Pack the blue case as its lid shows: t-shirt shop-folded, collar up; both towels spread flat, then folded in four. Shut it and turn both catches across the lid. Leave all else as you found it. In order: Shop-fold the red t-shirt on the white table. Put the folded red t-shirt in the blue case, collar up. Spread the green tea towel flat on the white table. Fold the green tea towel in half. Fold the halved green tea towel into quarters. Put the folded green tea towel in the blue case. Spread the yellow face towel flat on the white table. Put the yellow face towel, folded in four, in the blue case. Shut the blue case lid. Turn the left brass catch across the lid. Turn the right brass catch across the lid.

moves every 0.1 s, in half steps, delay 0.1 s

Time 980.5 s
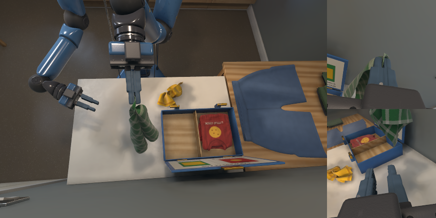C572 R439673308591525468466500406022e415647401 L489590282510532406402485485002e505636379

R508502500500502500500 L510498499500482500500
R506502500500504500500 L508500500501482502500
R506500500 L509500501499482503500
R509500501500502500500 L509500501498484501500
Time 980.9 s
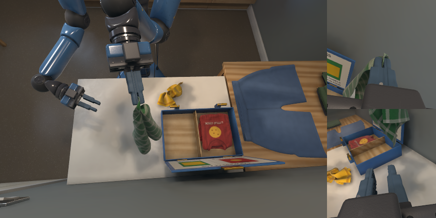C572 R441673308591524465464500407022e415648403 L491590282522532408405484472002e503635378

R509502501 L509498501500484500500
R506502500500502500500 L511498501501484502500
R506502498 L511500501501484502500
R506500500500502500500 L509500501498484501500
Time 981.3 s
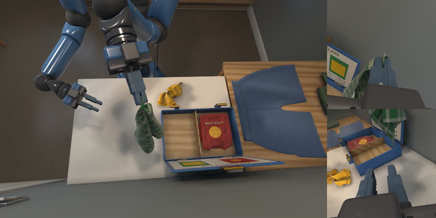C572 R443674308590524464463500407022e416648404 L493590282533532411410483461002e501633377

R506500500500502500500 L507498502498484501500
R506502500500502500500 L507498502501486502500
R506502500500502500500 L509498501501486502500
R507500502500502500500 L509500501498486501500
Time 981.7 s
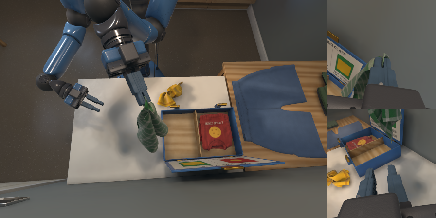C572 R444674308590524463462500408022e416648405 L495590283542532415415482451002e498632376

R506500500500502500500 L507500502500488500500
R506500500500502500500 L507500502501488502500
R506500500500502500500 L507498502501488502500
R504500501 L507500502500488500500
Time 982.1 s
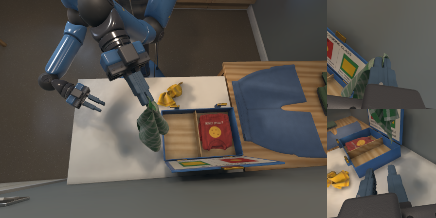C572 R446674308589524462460500408022e417648406 L496590283550532420420481443002e497630374

R504502501500502500500 L507500502498490501500
R504502499 L505500503498490501500
R506500498 L505498503500490500500
L504498501501492502500
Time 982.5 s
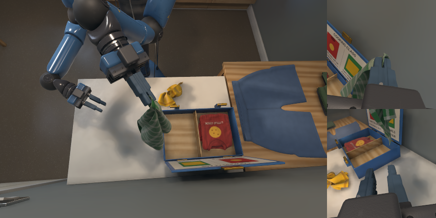C572 R446675308589524461459500409022e417648407 L498590283556532424425481437002e496629373

R504500501500502500500 L504500501501492502500
L505500503500492500500
R504500501 L503498503500494500500
R503500501 L503498501500496500500
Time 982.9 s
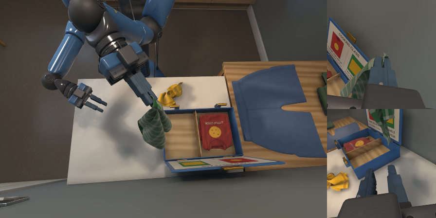C572 R447675308588524460459500409022e418648407 L499590283560532427429480433002e495628372

hold
hold
hold
hold
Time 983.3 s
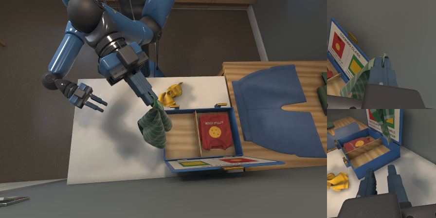C572 R448675308588524460459500409022e418648407 L499590283561533428429481432002e495628372

L501500502500498500500
R503500501 L503500501498496501500
L503500501498496501500
L501498502500498500500
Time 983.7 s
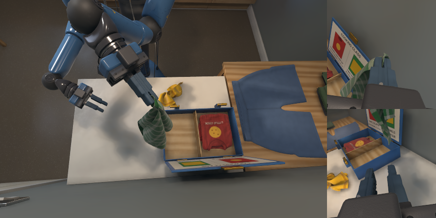C572 R448675308588524460459500409022e418648408 L499590283562532428431480431002e494628372

hold
hold
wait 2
R505500496497502499508
R510500493496504495500 L497498503
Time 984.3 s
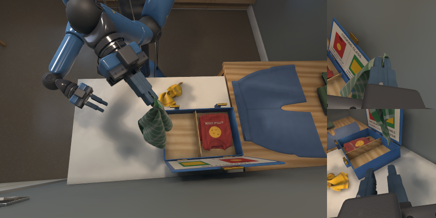C572 R448675308588524460458500409022e418648408 L499590284562532429431480430002e494628372

R515500493496504493500 L495496506
R517498493496504493500 L495496506
R520498490495506491500 L494496506
R523498487495508489500 L492494507
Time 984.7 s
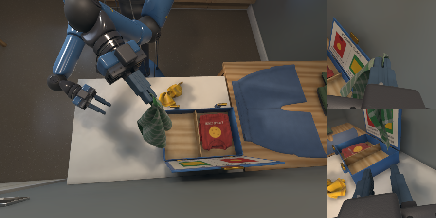C572 R451675306588518456455499410030e418648408 L498589285562532429431480430002e494627372

R525498486492508488500 L492494509
R526498483492508488500 L492494509
R528500483492508488500 L490494509
R528500483491508486500 L490492509
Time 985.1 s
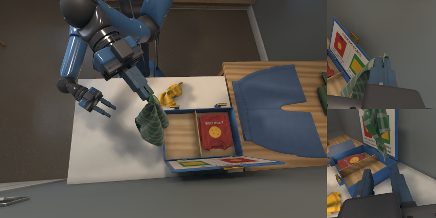C572 R457675302586508450450499413030e418648408 L496588286562532429431480431002e492627372

R526498483491508486500 L490494509
R527498485492510488500 L492494509497500499500
R527498485492510488500 L492494509
R527498485491508486500 L490494509
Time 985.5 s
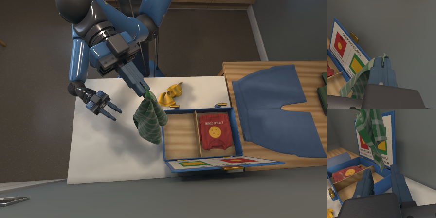C572 R463674299583496444444499417030e419648406 L494587288562531428431480431002e491627373

R525498486492506488500 L490494509
R523500487495506489500 L492494507
R519500488495506491500 L493494504
R518498490493506492500 L495494506
